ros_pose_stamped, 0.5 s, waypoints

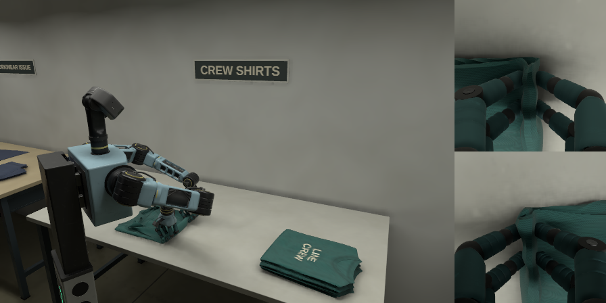R 312 49 19, -3 8 -100, -41 91 9, 5, tips 18 -11 128, 19 10 128, -19 12 128, -19 -10 128. L 488 139 19, -4 8 -100, 44 -89 -9, 6, tips 19 11 129, 19 -11 128, -19 -12 128, -19 9 128. Base. Camera -249 -1229 865, 56 77 -30, 81 -59 -2
right_pose: {position: {x: 0.3122, y: 0.0491, z: 0.0186}, orientation: {x: 0.213, y: -0.976, z: -0.045, w: 0.006}}
right_gripper: {position: 0.0054}
right_thumb: {thumb_x: 0.0184, thumb_y: -0.0113, thumb_z: 0.1282}
right_index: {index_x: 0.0186, index_y: 0.0103, index_z: 0.1275}
right_middle: {middle_x: -0.0186, middle_y: 0.0119, middle_z: 0.1283}
right_ring: {ring_x: -0.0186, ring_y: -0.0099, ring_z: 0.1284}
left_pose: {position: {x: 0.4881, y: 0.1387, z: 0.0185}, orientation: {x: -0.973, y: -0.227, z: 0.009, w: 0.043}}
left_gripper: {position: 0.0061}
left_thumb: {thumb_x: 0.0187, thumb_y: 0.0110, thumb_z: 0.1286}
left_index: {index_x: 0.0186, index_y: -0.0113, index_z: 0.1285}
left_middle: {middle_x: -0.0186, middle_y: -0.0118, middle_z: 0.1284}
left_ring: {ring_x: -0.0186, ring_y: 0.0092, ring_z: 0.1283}
base: {forward: 0.0000, left: 0.0000, turn_left: 0.000}

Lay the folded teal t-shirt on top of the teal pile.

right_pose: {position: {x: 0.3126, y: 0.0480, z: 0.0309}, orientation: {x: 0.212, y: -0.976, z: -0.040, w: 0.009}}
right_gripper: {position: 0.0000}
right_thumb: {thumb_x: 0.0184, thumb_y: 0.0087, thumb_z: 0.1172}
right_index: {index_x: 0.0186, index_y: -0.0197, index_z: 0.1085}
right_middle: {middle_x: -0.0186, middle_y: -0.0202, middle_z: 0.1083}
right_ring: {ring_x: -0.0186, ring_y: 0.0213, ring_z: 0.1074}
left_pose: {position: {x: 0.4883, y: 0.1384, z: 0.0313}, orientation: {x: -0.973, y: -0.227, z: 0.008, w: 0.038}}
left_gripper: {position: 0.0000}
left_thumb: {thumb_x: 0.0187, thumb_y: -0.0101, thumb_z: 0.1175}
left_index: {index_x: 0.0186, index_y: 0.0209, index_z: 0.1084}
left_middle: {middle_x: -0.0186, middle_y: 0.0202, middle_z: 0.1084}
left_ring: {ring_x: -0.0186, ring_y: -0.0218, ring_z: 0.1073}
